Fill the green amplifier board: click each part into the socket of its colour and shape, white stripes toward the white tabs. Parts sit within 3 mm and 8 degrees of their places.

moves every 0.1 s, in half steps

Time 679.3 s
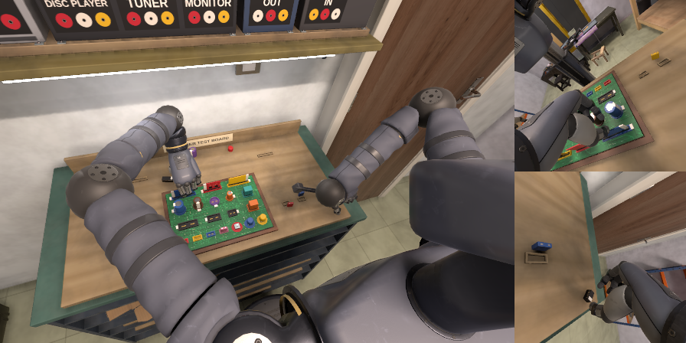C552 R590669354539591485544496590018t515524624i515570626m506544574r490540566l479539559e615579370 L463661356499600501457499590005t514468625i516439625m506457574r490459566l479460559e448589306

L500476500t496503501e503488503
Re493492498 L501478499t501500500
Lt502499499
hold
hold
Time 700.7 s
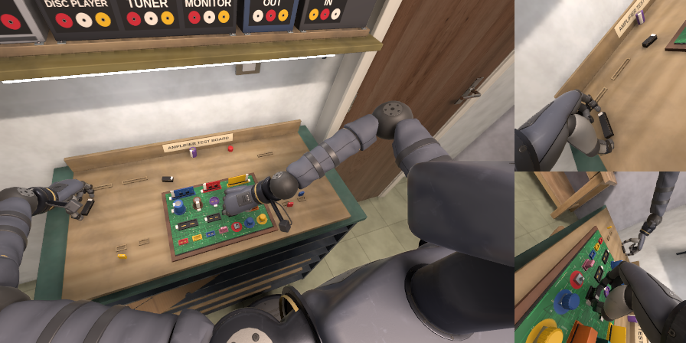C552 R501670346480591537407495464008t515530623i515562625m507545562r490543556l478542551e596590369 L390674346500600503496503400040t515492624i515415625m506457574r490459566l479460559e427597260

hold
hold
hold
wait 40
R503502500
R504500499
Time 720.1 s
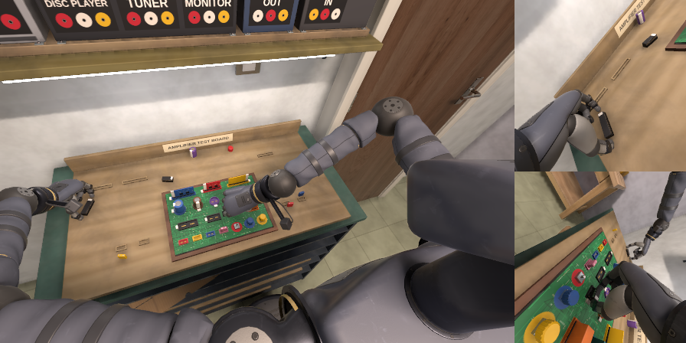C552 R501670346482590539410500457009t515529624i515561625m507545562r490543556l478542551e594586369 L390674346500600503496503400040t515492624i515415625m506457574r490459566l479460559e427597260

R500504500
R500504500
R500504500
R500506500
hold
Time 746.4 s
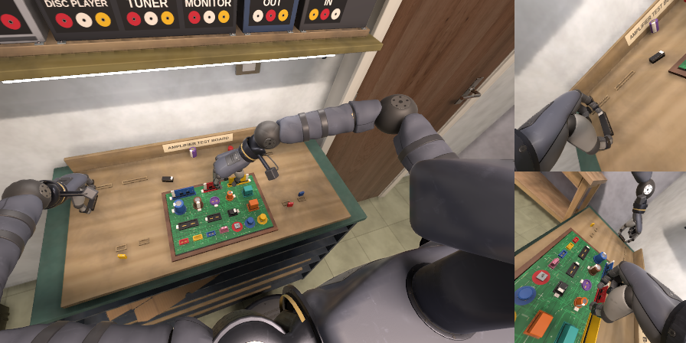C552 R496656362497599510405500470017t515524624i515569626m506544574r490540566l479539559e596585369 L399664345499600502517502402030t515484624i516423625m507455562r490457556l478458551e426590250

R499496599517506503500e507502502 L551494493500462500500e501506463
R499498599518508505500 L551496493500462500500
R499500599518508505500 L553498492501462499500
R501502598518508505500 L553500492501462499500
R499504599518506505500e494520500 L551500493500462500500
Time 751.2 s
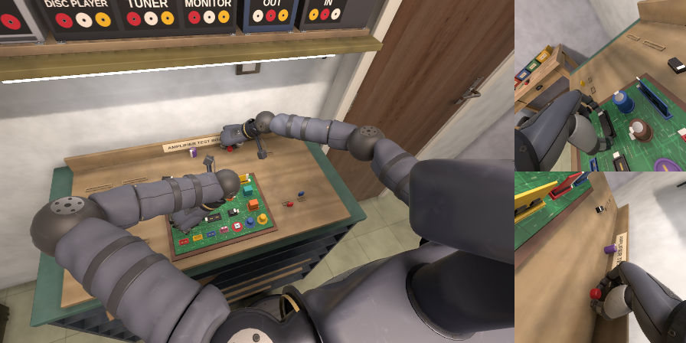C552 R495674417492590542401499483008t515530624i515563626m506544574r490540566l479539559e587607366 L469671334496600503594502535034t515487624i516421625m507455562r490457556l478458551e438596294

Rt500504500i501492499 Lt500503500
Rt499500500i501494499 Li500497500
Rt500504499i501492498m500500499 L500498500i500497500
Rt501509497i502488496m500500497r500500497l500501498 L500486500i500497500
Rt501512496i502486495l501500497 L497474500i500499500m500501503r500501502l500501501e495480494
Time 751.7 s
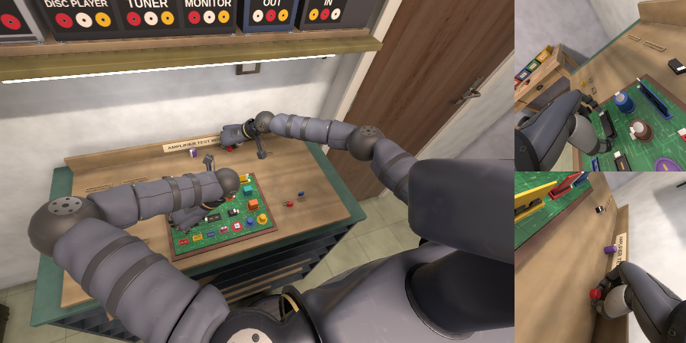C552 R495674417492590542402499483006t515531624i516560626m506544572r490540564l479539558e587607366 L469669334497600503594502535039t515490624i516417625m507455562r490457556l478458551e438595294

Rm500500497r500500497l501500497 L483480497499500499500m500501506r500503503l501502505
Rt501512497i502487496m500500497r500500497l501500497 L468492492497502497500t500499500r500502506l500501504
Rm500500497r500500497 L459500489496502496500m500500506r500501504l501502504
Rm500500497r500500497l500500498 L461502490496500496500m500500506l500501504
Rm500500497r500500497l500500498 L475504493497500497500r500500502l501501504
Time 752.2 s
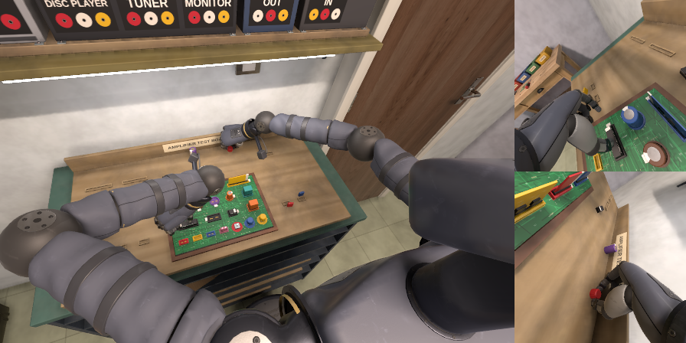C552 R495675417492590542401500483005t515531624i516559626m506544568r490540560l479539554e588607366 L460667331500600501594500534037t515489624i516417625m507456572r490460562l478461557e434592286

L490508498m500500503r500500502l500499503
Rm500500497r500501498l500501498 L500518500r500500502l500500502
L501528501r500500502l500500501
Rm500500497 L501532499r500500502
Rt501509497i501491497m500501498r499501499l500501499 L500538497t501502501r500500502
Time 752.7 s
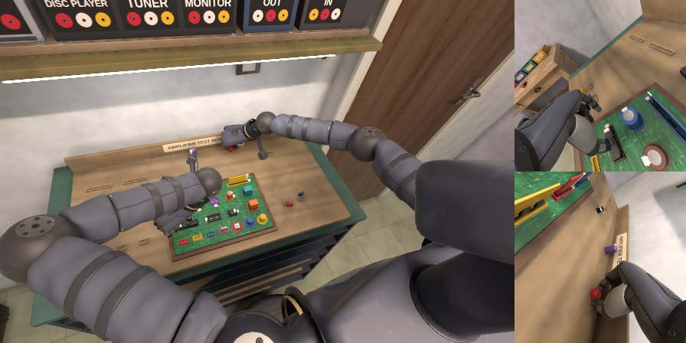C552 R496674417492590542401500483005t515532624i516559626m507544564r491541557l479540552e587607366 L460669331501600503594498534035t514486623i516417625m507456574r490460565l478461560e433593285

Rt501506498i501494498m500500499r499502499 L497538497
Rm500500501r499501500l500501501 L496534498t501504501
Rm500499502r500500502l500500502 L497516497e508500520
Rm500500503 L499496499t501504502
L500482500
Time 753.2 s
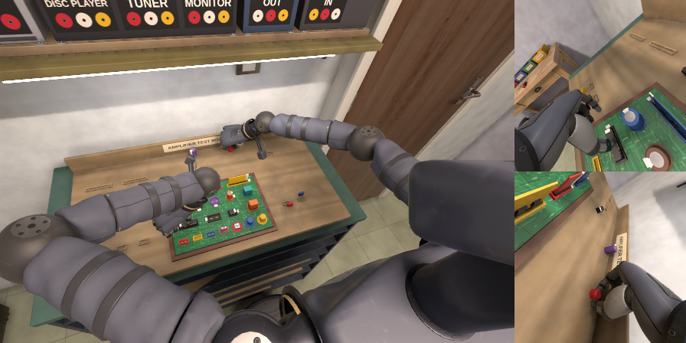C552 R495675417492590542402500483006t515530624i516559625m507544566r490542559l478541553e588608366 L460668331502600501594498534038t515490625i516417625m507456574r490460566l478461560e433593284

R501502501t501509498m500500501 L501474501
Rt502510498i501493499m500500499 L501480501t500499499
Rt502511498i501492498m500500498r500501499l500500499 Lt500498499
Rt501508498i501492498 L500500500499500501500
Rt501509497i501491497r500501498
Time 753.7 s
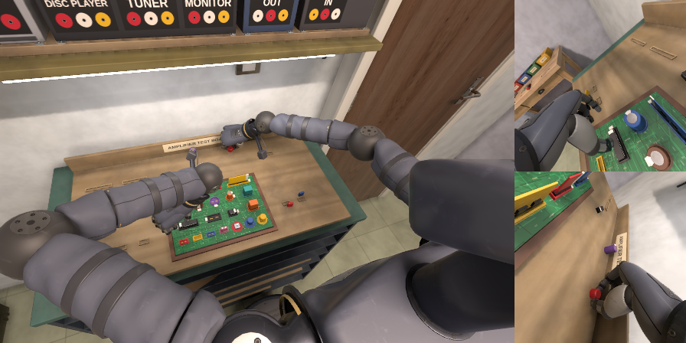C552 R495674417492590542401500483006t516531624i516559626m507544565r490542558l478541553e588607366 L460665331500600500594500534037t515489624i516417625m507456574r490460566l478461560e433591285

R500498500t501511497i502490497m500500499l501501499 L499498501t500497500i500504500
R500480500t501513496i502489496 L497482508500502500500t500496500i500505500
R500454494t501512497i502490497m500501499r500500499l500501499 L494464520t500496500i500505500
R505432473500490500500t500508498i500494498m500500499 L486458543500508500500t500499500i500501500
R510428447500480500500t500506499i500495499m500500501r500500501l500499501e545446519 L476462568500512503500t500495500i500505500m500500499r500500499l501500499
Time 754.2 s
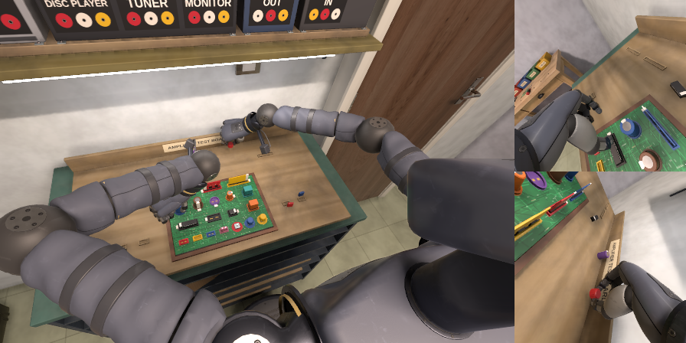C552 R496662411489590542403500476006t515531624i516560626m507545564r490543557l478542551e594598369 L456657340500600500596501529030t515485624i516423625m507456574r490460566l479461560e435587287

R513442423499472499500t500507498i500494498m500499502e550452516 L471474587500514503500t500498500i500501500m500501500r499500500l501500500e519478535
R516464406499466499500t501508498i501492498e548466513 L468486592500516503500t500497500i500504500
R517482397500462500500t501509497i501490497 L467496594500516503500t500501500i500499500m500500501r500500501
R517492394500462500500t501510497i502489497m500501499r500500499l500501499 L467506594500516503500
R515496396497462500500t501511497i502488496m500501498 L468516592501516501500
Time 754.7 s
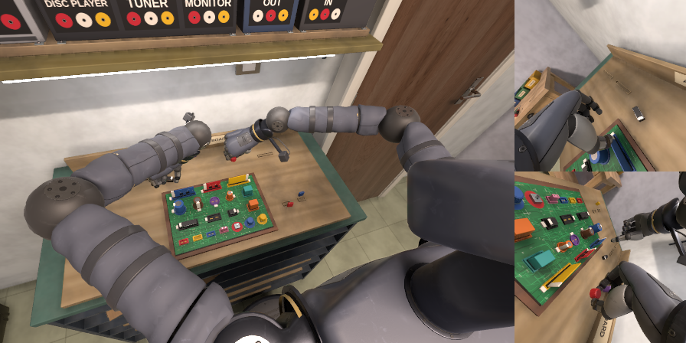C552 R499656387478590537414500448005t516532624i516560626m507545565r490543557l478541552e604593371 L448656363498600499599502516028t515483624i516424625m507456574r490460566l479461560e440586297

R515500396497460500500t501512497i502487496r500500498e524506502 L469528587501516501500e532514546
R515502396499460499500 L475544567503512503500
R515502396500462500500i502488496m500500499 L484550545503508503500
R515502393500462500500e508514500 L492548521
R514502394499460499500e500508500 L498536507
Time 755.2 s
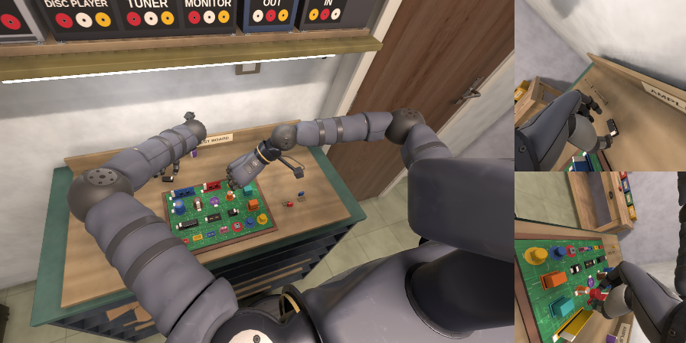C552 R503656358466590527439501421005t515532624i516559626m507545563r490543556l478542551e609595371 L444667376497600499600503508029t515484624i516423625m507456575r490460566l479461560e447592306

R515508396499460499500e494510500 L500520500
R514514400497464500500e487518498 L500510500500502500500
R513524414497468500500t501510497i501490497e483524497
R511532432500474500500t501509497i501491497
R506538459500486500500t501506498i501495498m500500501
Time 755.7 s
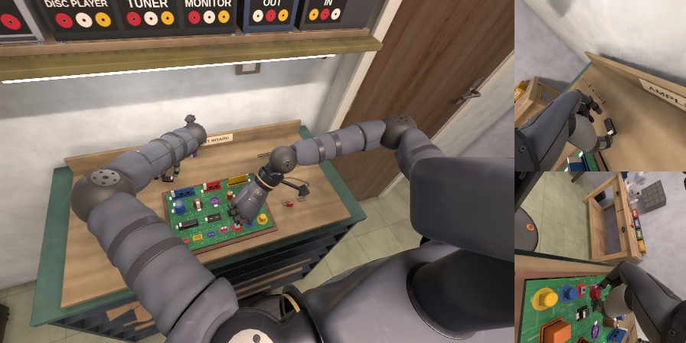C552 R506663335460591515464500407006t515531624i516559626m507545563r490543556l478542551e606600371 L444669376497600499600503507029t515484624i516423625m507456575r490460566l479461560e447593306

R502532485500494500500m500499502r500500502l501499501
R500520497i501495499m500499503l501499502
R500510500r500499502
hold
hold
hold
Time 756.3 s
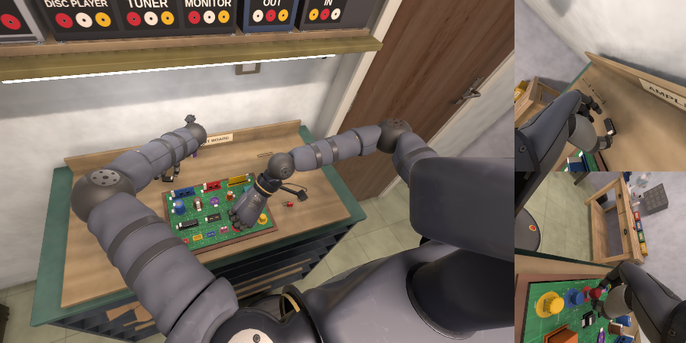C552 R506667334460591515465500406005t516532624i516561626m507544566r490542558l479541553e605603370 L444669376497600499600503507029t515484624i516423625m507456575r490460566l479461560e447593306

R497502500 L501512499
R494504500 L503524497500502500500
R492504500501500499500 L501526499
R492504500 L500520500
R497512500 L500510500
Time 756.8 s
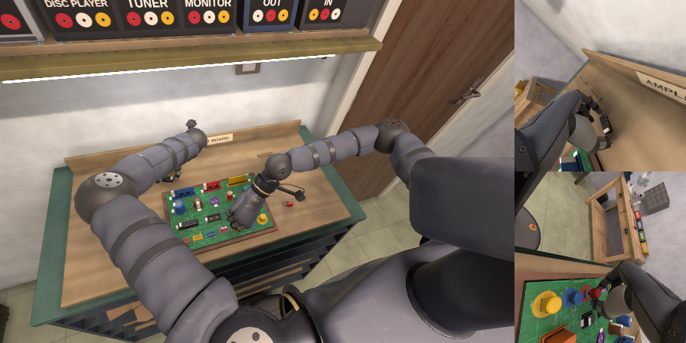C552 R505667334461591515465501406005t516532624i516561626m507544566r490542558l479541553e603604370 L444674376497600499600503507029t515484624i516423625m507456575r490460566l479461560e448596307

R501518499
R501514499
Rt501506499i501494498m500500501r500500501
R500502500i501493498
Rt501508499i501492498
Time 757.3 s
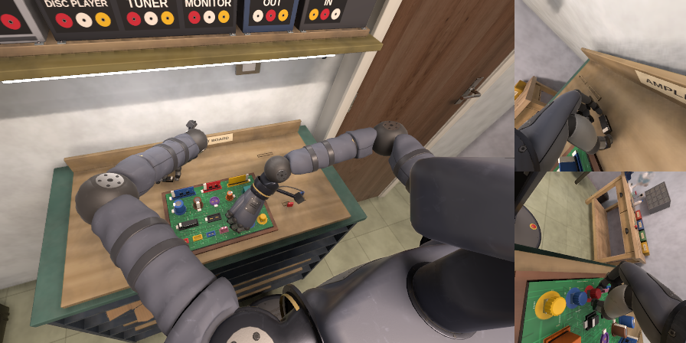C552 R505670334461591516465501406005t515531624i516559626m507544566r490542559l479541553e603605370 L444674376497600499600503507029t515484624i516423625m507456575r490460566l479461560e448596307

Rt502509498i501492498m500500499r500501499l500500499
Rt502511497i501491497m500501498r499501498
Rt501508498i501492498m500500498r500500498 Lt500496500i500504500
Rt500502499i500497499m500500501r500499500 L500502500t500495500
Rt500499500i500501500r500499502l500500501 Lt500495500i500504500
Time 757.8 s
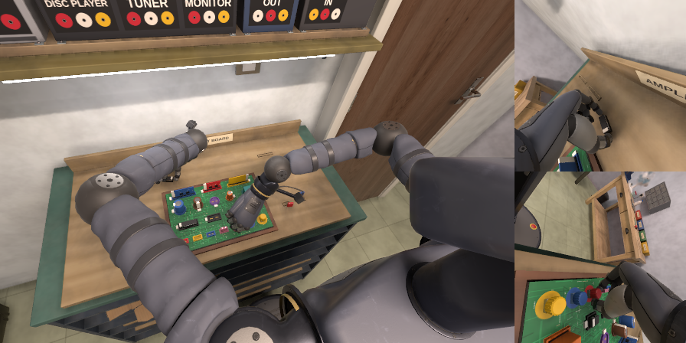C552 R505670334461591515465501406005t515532624i516559626m507544565r490542558l478541552e603605370 L444674376497600499600503507024t515481624i516426625m507456575r490460566l479461560e448596307

Rt500497500i500502500 Lt500496500i500504500
Rt500497500i500503500r500500501 Lt500496500i500504500
Rt501496500i500504500 Lt499496500i499504500
R500494503t500496500i499507499m500500502r500500502l501499502 Lt500498499i500502499r500500499
R501476501t500499500i499505499l501499504 Lt501493498i501508498m500500498r500499498l500499498
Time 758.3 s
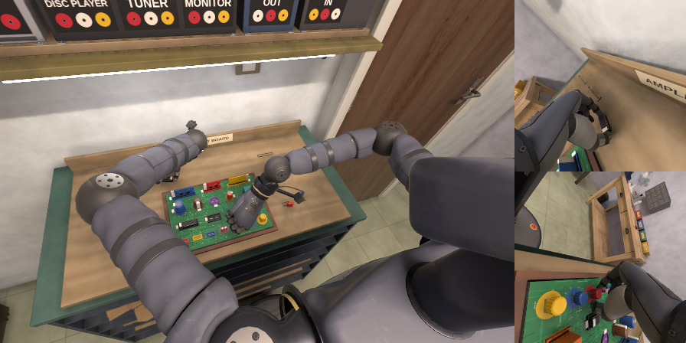C552 R505670334461591515465501406013t515527624i515565626m507544567r490541560l478540554e603605370 L444674376497600499600503507020t515478625i515429625m507456575r490460566l479461560e448596307

R500464500500500497500e501472504 Lt501487497i502513497m500500497r500500497l500500497
R497474494496500487500m499500502r500500502l500499504e479470501 Lt501486497i501513497m500500497r500500497
R492488488490500474500r500500502 Li501513497m500500497r500500497l501500497
R489496485486500467500i500499500m500500502r500500502 Lt501486497m500500497r500500497
R489498485486500467500m500500502r500500502 Lm500500497r500500497l501499498
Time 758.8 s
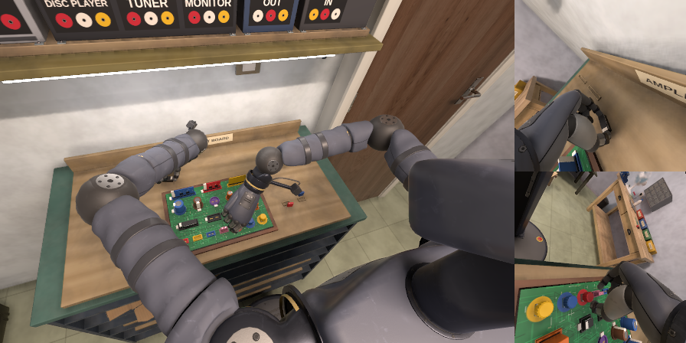C552 R504665332476597510466501406014t515527624i515568625m506544570r490541563l478539559e596600369 L444674376497600499600503507018t515477624i515431625m507456570r490460562l479461555e448597307

R492500486486500467500m500500502r500500502 Lm500500497r500500497l500500498
R493500487487500468500m500500502
R496504490492500477500m500500502r500499501 Lm500500497r500499497l500500498
R497510494496500487500m500500502r500499501
R500520497 Lm500500497l500499498
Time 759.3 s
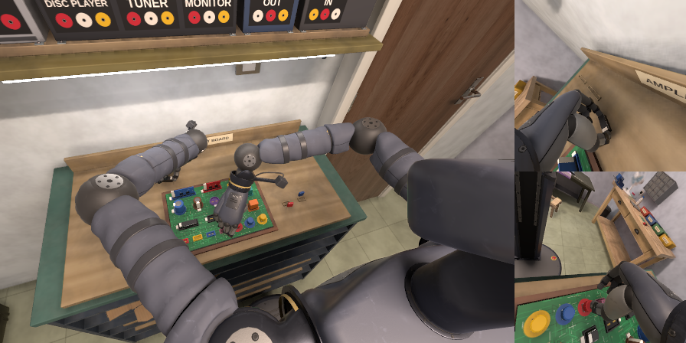C552 R504665329500600500466500406013t515527624i515567625m507544573r490540566l478539559e585601365 L444674376497600499600503507018t515477624i515431625m507456566r490459558l479460553e448597307

R501530499m500500501
R503540500 Lm500499498r499499499l500499499
R501544501e500520497
R501546501t500500501
R501542501 Lr500498499l500499500
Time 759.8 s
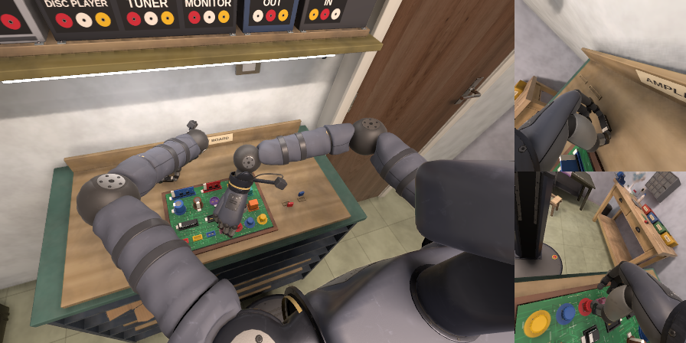C552 R504666329500600502465502406013t515527623i515567625m507544574r490540566l478539559e583600365 L445674376496600500600504507019t515477624i515431625m507455563r490458556l478459551e448596307

R503522500t500500502
R503500500
R501486501
R500478500t501499501
R501482499
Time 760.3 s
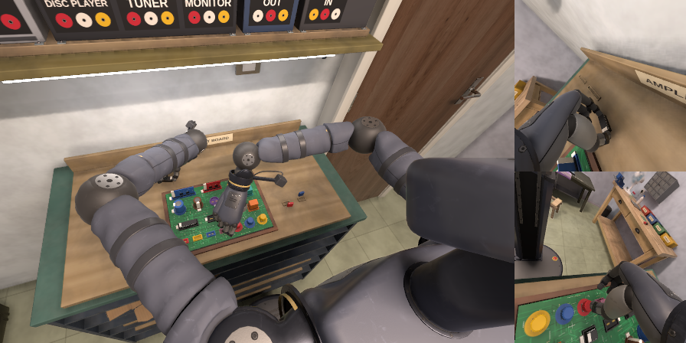C552 R504664329501600501466501406014t515527625i515567625m507544574r490540566l478539559e584600366 L444674376497600499600503507019t515477624i515431625m507455563r490457556l478458551e448597307

R501492499t500500499
hold
hold
hold
hold
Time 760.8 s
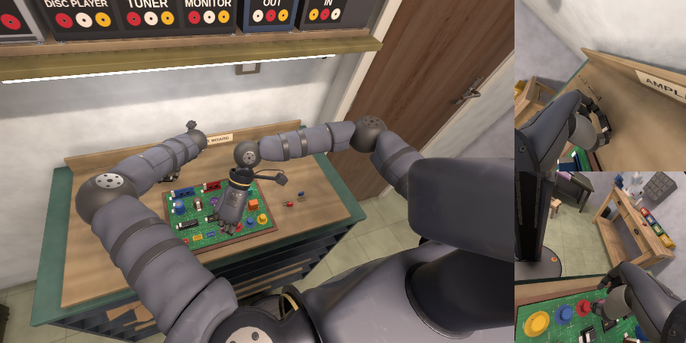C552 R504663329500600500466500406014t515527624i515567625m507544574r490540566l478539559e585600366 L444674376497600499600503507019t515477624i515431625m507455563r490457556l478458551e448596307

L501500499
L501500499
hold
hold
R514486509500496503500t500503500i500497500e514490506 L501476499
R533474521501490507500e535482514 L501452499500502500500
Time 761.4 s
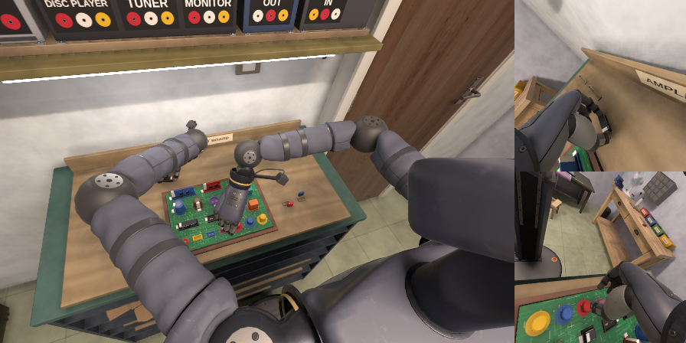C552 R505662330499600500467500406013t515527624i515566625m507544574r490540566l478539559e586599366 L444673376497600499600503507019t515477624i515431625m507455563r490457556l478458551e448595306

R557474537502482511500t500507498i501493498m500500498r500500498l501501499e566490521 L507428496500510500500
R577482551501474516500t500501500i500499500m500500501r499500500l501500500e583502521 L513418491500520500500e477450469
R590490558501470518500t501504499i501495499m499500500r500500499l500500499e594508519 L517432486500530500500e474450464
R591496560499470520500t500499501i500501501m500500502r500500501l500500501e596512512 L519458485500534500500
R591500563498470518500t500502500i500498500m499500500e595516505 L520480484500536500500t500486497i502513497
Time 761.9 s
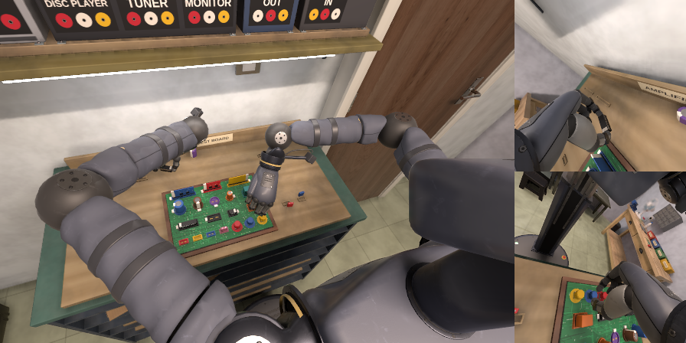C552 R524657343484599499490497401005t515532623i516561624m506544574r490540565l479539559e608599371 L448655373497600501599503486019t515477624i515431625m507455563r490457556l478458551e442585299

R590500564498468518500t499498501i499502501m500500501e589516499 L518490484500538500500
R591504563498468518500t500503499i500497499m500500499e575514496 L518498484500538500500
R590506561497468517500t500499501i500501501m500500501e567514493 L520498484500536500500
R588510563495468515500i500501500e561512490 L520498484500536500500
R585516563494470517500t500498501m500500501e550514489 L519500482499538499500
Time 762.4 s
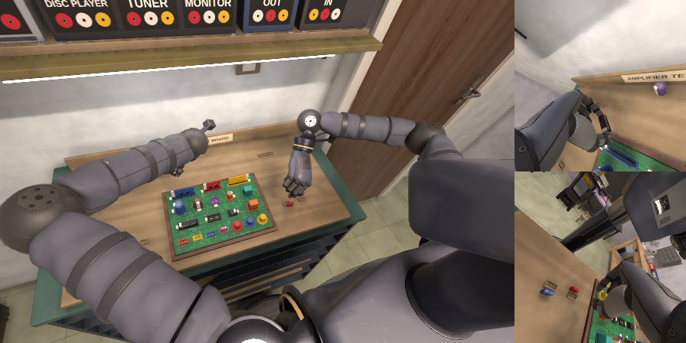C552 R548658360468594489520495402006t515532624i516562625m506543575r490540566l479539560e630603370 L453654369496600502588504453018t514476624i515431625m507455563r490457556l478458551e437583290

R573526552494474514500e533516491 L518500484499538499500
R557536540495480510500 L519500485501536499500
R532538522498488504500 L519502482501536499500
R512532510 L519502482500538500500
R501522501 L519500482500538500500
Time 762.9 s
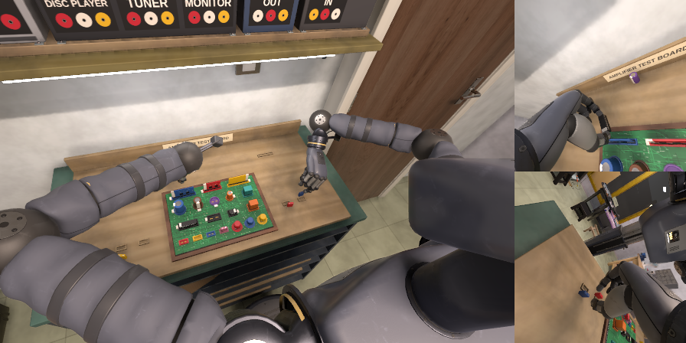C552 R561666369462590480535494407007t515531625i516562625m506544575r490540566l479539560e635608368 L458654365498600503566504425018t514476624i515431625m507455563r490457556l478458551e432583280

R499510501500500500500 L519500482500536500500
L519498485500536500500
L519498485500536500500
L520500484501538499500e491498467
L519500482500538497500
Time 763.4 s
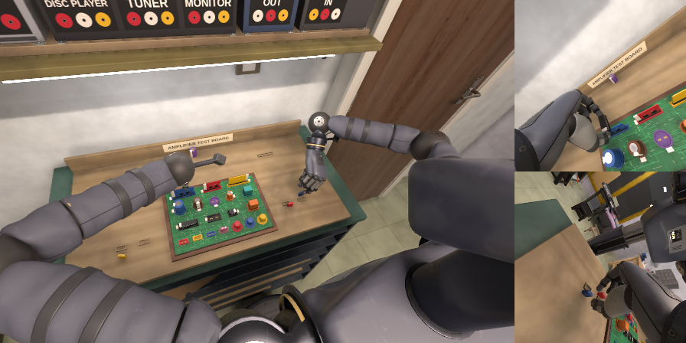C552 R561667369462590480535494407007t515531625i516562625m506544575r490540566l479539560e635608368 L464654360498600504536504407018t514476624i515431625m507455563r490457556l478458551e429584271

L519500482499536499500
L519500485500536500500
L519500485500536500500
L519500482500538500500
L519500482500538500500t503486497
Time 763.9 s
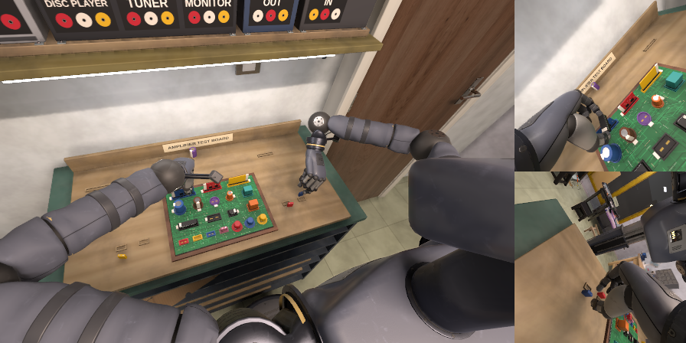C552 R561667369462590480535494407007t515531625i516562625m506544575r490540566l479539560e635608368 L469654356500600503501503400018t514476624i515431625m507455563r490457556l478458551e428584264

L519500485500536500500e499492487
L519500485500536500500
L519500485500538500500
L519500482499538499500
L519498482500538500500t500486497
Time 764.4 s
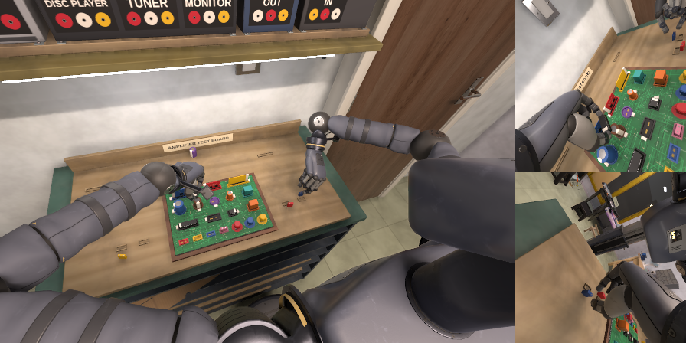C552 R561667369462590480535494407007t515531625i516562625m506544575r490540566l479539560e635608368 L474654352501600503467503406018t516476624i515431625m507455563r490457556l478458551e427583261

L519500485500538500500
L519500485500538500500
L519500485500536500500
L520500484500536500500
L519500482500538500500
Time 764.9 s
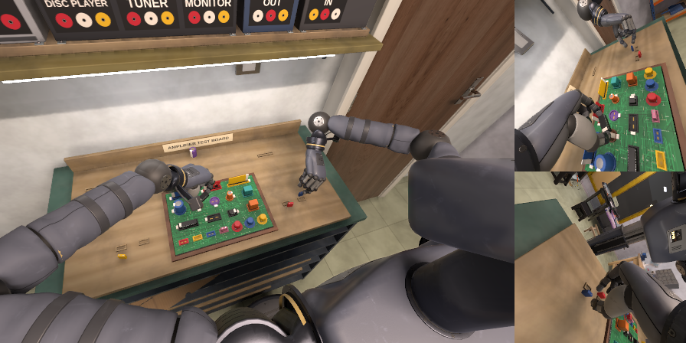C552 R561667369462590480535494407007t515531625i516562625m506544575r490540566l479539560e635608368 L480654347502600503437503423018t515476624i515431625m507455563r490457556l478458551e427584261

L519502482500538500500
L520504484500538500500e501506513
L519506485500538500500e502502517
L519514485500538500500
L519526485500536500500
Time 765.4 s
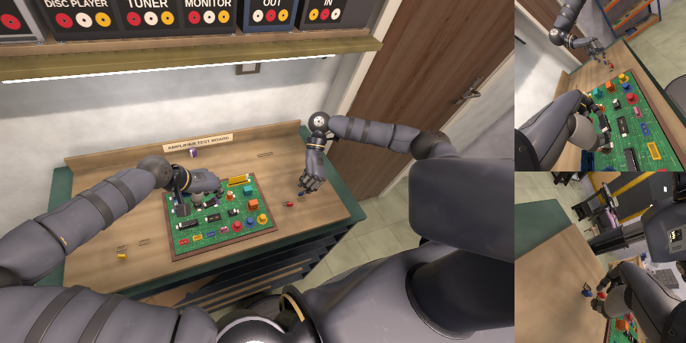C552 R561667369462590480535494407007t515531625i516562625m506544575r490540566l479539560e635608368 L485656343503600502414503450018t515476624i515431625m507455563r490457556l478458551e427587264

L515542486500530500500
L512552489500522500500
L507548493500514500500
L501536499
R501500499 L500522500
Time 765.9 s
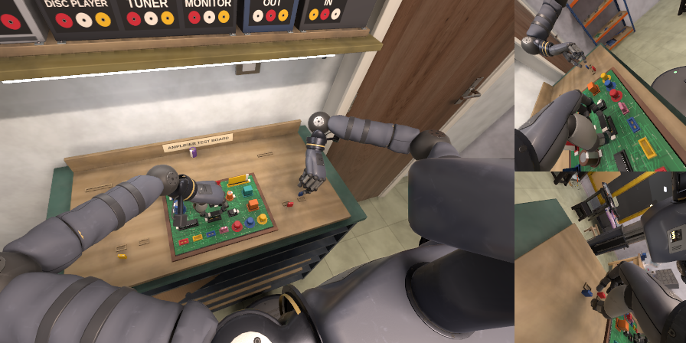C552 R561667369462590480535494407007t515531625i516562625m506544575r490540566l479539560e635608368 L487667341503600501406504466018t515476624i515431625m507455563r490457556l478458551e428592269

L500510500
hold
hold
hold
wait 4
R501516499 L500504500500502500500
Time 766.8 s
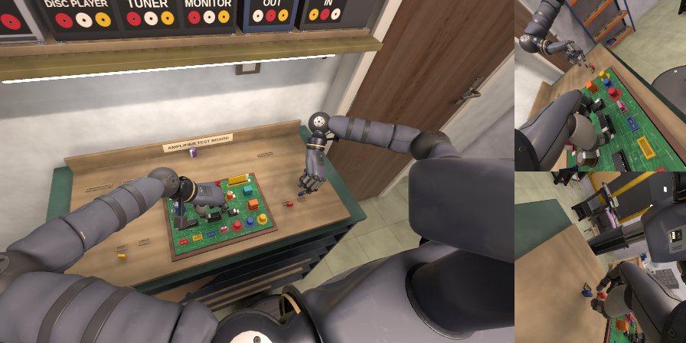C552 R561668369462590480535494407007t515531625i516562625m506544575r490540566l479539560e635608368 L487669341503600501406503466018t515476624i515431625m507455563r490457556l478458551e428593270

R504530496500498500500 L501510501
R504530496 L503510503500502500500e501500510
R501520499 L501508501e501498507
R500510500 Le501500501
L499504496
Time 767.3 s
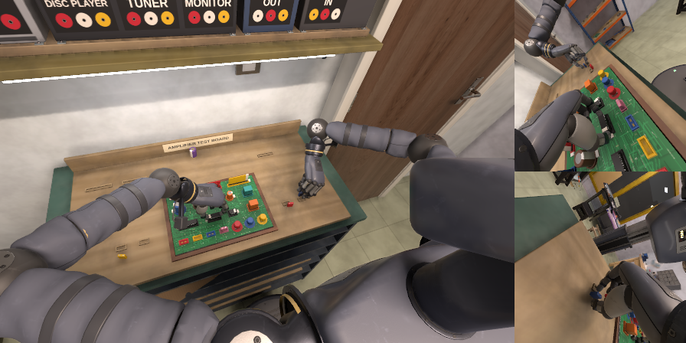C552 R562674368462590479536494407007t515531625i516562625m506544575r490540566l479539560e634611367 L488670341503600502406504467018t515476624i515431625m507455563r490457556l478458551e429593271

L499506496
L499508499
L500506500
hold
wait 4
L499502496
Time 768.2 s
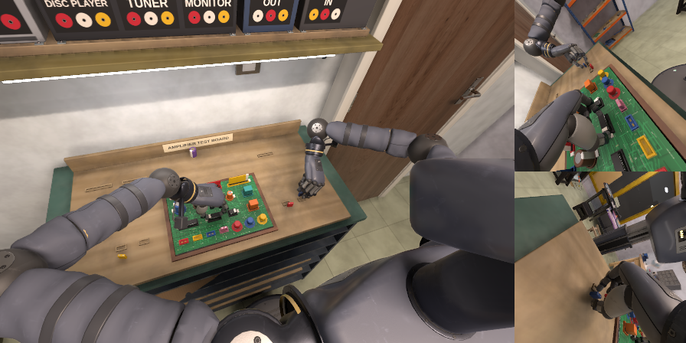C552 R562673368462590480536494407007t515531625i516562625m506544575r490540566l479539560e634611367 L488670341503600502406503467018t514476624i515431625m507455563r490457556l478458551e429593271

L499500496499498499500
hold
L501502499500500500500
L500504497
L499504496
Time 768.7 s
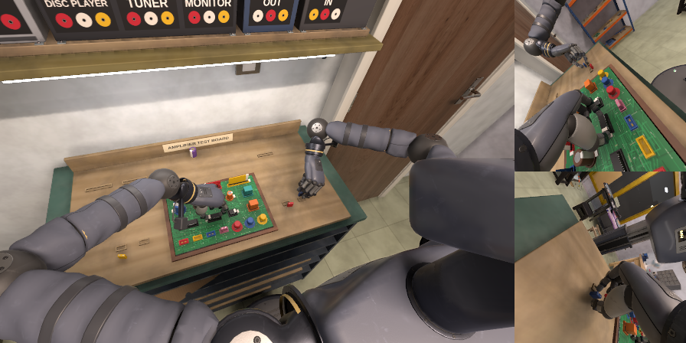C552 R562673368462590480536494407007t515531625i516562625m506544575r490540566l479539560e634611367 L487670341503600501406503467018t514476624i515430625m507455563r490457556l478458551e428593270

L500506497
Lt503487497
L500506500
hold
hold
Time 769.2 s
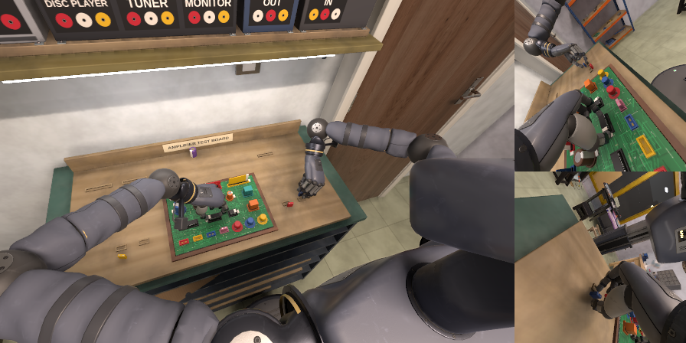C552 R562673368462590480536494407007t515531625i516562625m506544575r490540566l479539560e634611367 L487670341503600501406503467018t515476624i515430625m507455563r490457556l478458551e428593270

hold
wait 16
R500502500t500504500i500499501 Lt501489498i502512498
Rt500506500i500497501 Lt500495499i500505499
Rt500506500i500496500 Lt500501500i500499500
Rt500506500i501493500 Lt500502500i500498500
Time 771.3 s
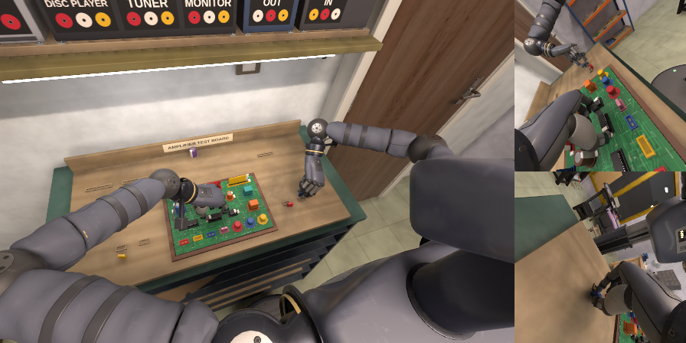C552 R562674368462590480536494407000t515537625i516559626m506544575r490540566l479539560e634611367 L488670341503600501406503467020t515476624i515428625m507455563r490457556l478458551e428593271

Rt500505500i501494500 Lt500504500i500498500
Rt500505500i501494500 L499504499t500503500
Rt500504498i500495498m500500499
Rt501509496i501491496m500500497r500500497l500500497 L499498499t500503501
Rt501510496i501491496l501500497 L499484499
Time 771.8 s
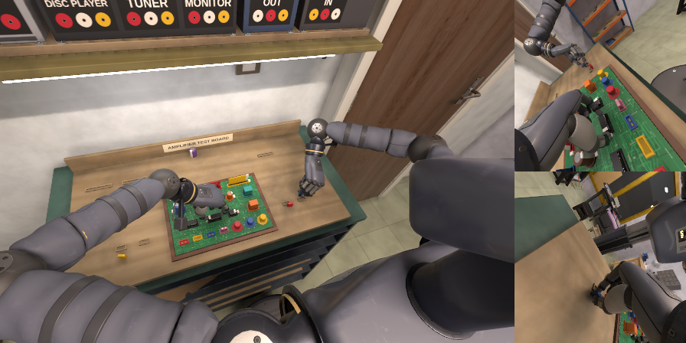C552 R562674368462590480536494407000t515538624i516556626m506544573r490540564l479539558e634611367 L487670340503600501406503467023t515479624i515427625m507455563r490457556l478458551e428593270

Rt502511497i502490497m500500497r500500497 L501468501t500502501m500501502r500501502l500501501
Rt501510497m500500497r500500497l501501498 L513474505503500494500m500501506r500502503l501502503
Rm500500497l501500498 L524490508503498489500i500499500m500502507r500502507l501503504e503502506
Ri501489496m500500497r500500497l500500498 L528500510503498486500m500501507r500500505l501501505e504506513
Rm500500497r500500497l500500498 L526502511505500487500m500500505r500501503e501508510
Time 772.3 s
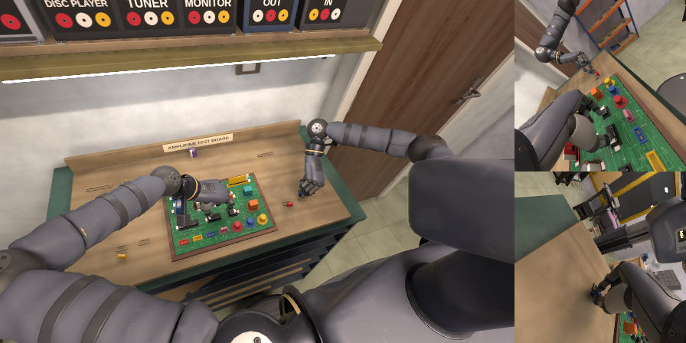C552 R562673368462590480536494407000t515539625i516556626m506544568r490540560l479540555e634611367 L492666342511599504407511466024t515481625i515426625m507457571r490458562l479461556e428593270

L520500506r500500502l500500503e500508506
Rm500500497r500501497l500501498 Lm499499502r500500502
Lr500500502l500500502
Rt502510497m500500497l500501498 Lm500500501r500500502
hold
Rm500501498r499501499l500501499 Lr500501501
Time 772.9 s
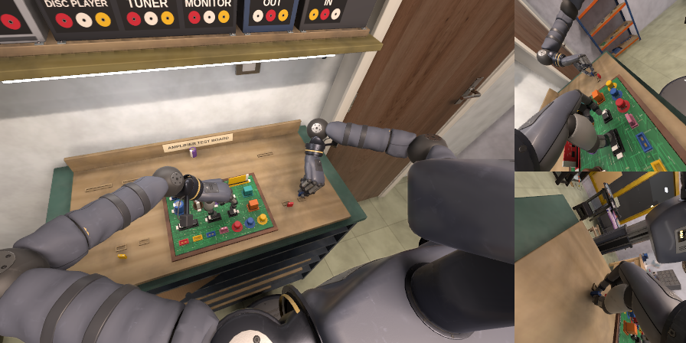C552 R562674368462590480536494407000t515539625i516556626m506544564r490541557l478541552e634611367 L494666343513599505407513467024t515481625i515426625m506457574r490459565l478461559e429594271

hold
L500504500
Ri502490497r500502499 L500512500500500497500
L500522500
L500526500
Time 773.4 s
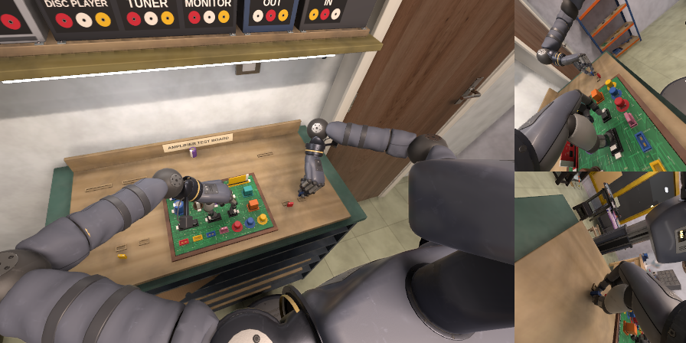C552 R562673368462590480536494407000t515539625i517556626m506545563r490543556l478542551e634611367 L494667343514599505407514466024t515480624i515426625m506457574r490460566l478461559e429595271

L500534500
L500540500t500501500
L501540499499500499500
L501536499t499502501
L501516499
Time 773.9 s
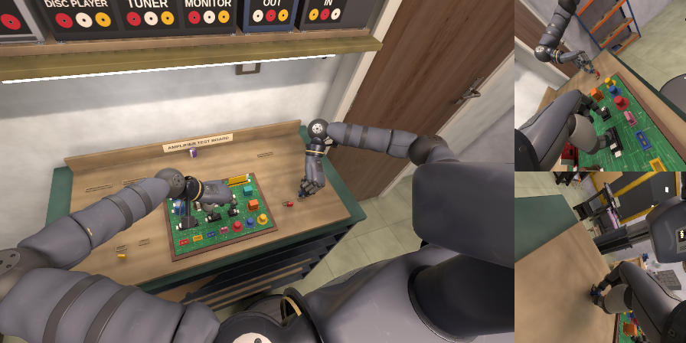C552 R562674368462590480536494407000t515539625i517556626m506545563r490543556l478542551e634611367 L494668343511599505407511466023t516479623i515426625m506457574r490460566l478461559e429594272

L503496497t498502502
L501482499t498503502
L500474500t499502501e496492490
L501482499t501500500e497490494
L501494499t501499499e497496497
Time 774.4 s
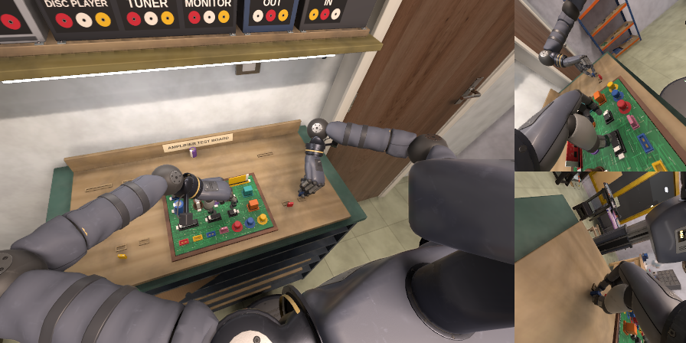C552 R562673368462590480536494407000t515539625i517556626m506545563r490543556l478542551e635611367 L494664343513599505407514466026t515482625i515426625m506457574r490460566l478461559e428593271

Le499500499
hold
hold
hold
R499478499 L497480506501500501500t500498500i500502500
